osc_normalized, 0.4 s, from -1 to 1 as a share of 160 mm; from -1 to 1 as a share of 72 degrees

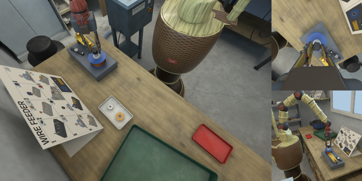R 398 -391 931, 0 0 -100, 61 -79 0, 33. Camera 748 3 1438, -40 -17 -90, -43 90 2

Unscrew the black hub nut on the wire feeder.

[0.002, 0.002, 0.001, -0.002, 0.003, 0.678, 0.64]
